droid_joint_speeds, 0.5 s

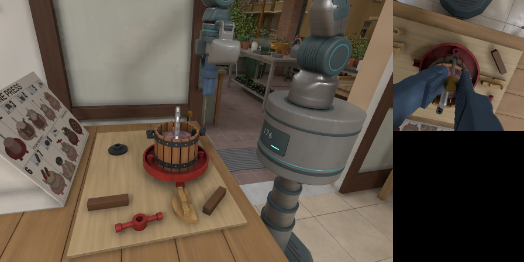R joints -1 14 123 0 43 9, 457 10 289, 1 0 -100, 13 99 0, 16. Torso joints 289. Base. Camera 730 583 466, -35 -82 -44, -93 36 7

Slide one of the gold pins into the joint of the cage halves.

[0.00, 0.07, 0.05, 0.01, -0.13, -0.02, 0.90, 0.000, 0.000, 0.000, 0.000]
